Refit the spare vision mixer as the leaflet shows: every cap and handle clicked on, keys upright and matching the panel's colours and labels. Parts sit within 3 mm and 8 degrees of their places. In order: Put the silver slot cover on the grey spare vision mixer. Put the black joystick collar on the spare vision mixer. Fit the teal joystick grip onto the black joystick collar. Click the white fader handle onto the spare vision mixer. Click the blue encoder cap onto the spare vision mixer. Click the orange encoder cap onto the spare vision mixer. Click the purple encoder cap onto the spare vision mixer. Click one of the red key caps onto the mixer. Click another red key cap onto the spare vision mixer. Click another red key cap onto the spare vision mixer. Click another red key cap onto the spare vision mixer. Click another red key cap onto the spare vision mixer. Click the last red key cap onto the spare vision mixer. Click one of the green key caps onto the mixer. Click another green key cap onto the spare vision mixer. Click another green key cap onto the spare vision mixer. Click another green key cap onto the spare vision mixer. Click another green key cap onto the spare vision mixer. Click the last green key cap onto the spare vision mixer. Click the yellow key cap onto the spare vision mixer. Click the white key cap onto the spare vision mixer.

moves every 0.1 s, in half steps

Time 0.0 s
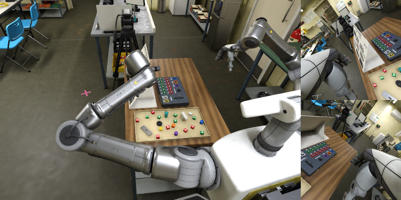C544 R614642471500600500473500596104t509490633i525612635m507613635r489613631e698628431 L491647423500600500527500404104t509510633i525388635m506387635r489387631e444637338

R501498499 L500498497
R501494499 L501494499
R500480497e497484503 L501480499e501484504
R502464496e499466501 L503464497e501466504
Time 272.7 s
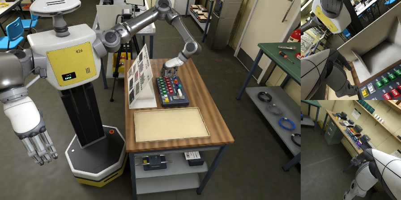C544 R430623325500600500557500418104t509490633i525612635m507613635r489613631e337608336 L538674481497600499599504515031t513482634i516417635m507453580r489457571e526595549

hold
hold
hold
hold
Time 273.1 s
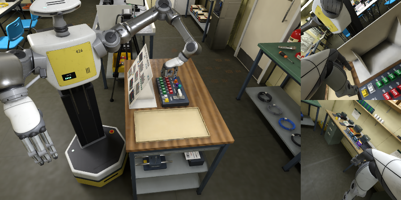C544 R430623325500600500557500418104t509490633i525612635m507613635r489613631e337608336 L538674481496600499599504515031t513482634i516417635m507453580r489457571e526595549

hold
hold
hold
hold
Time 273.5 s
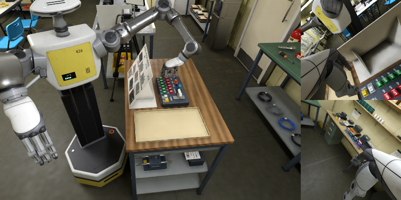C544 R430623325500600500557500418104t509490633i525612635m507613635r489613631e337608336 L538674481496600499599504515031t513482634i516417635m507453580r489457571e526595549

done
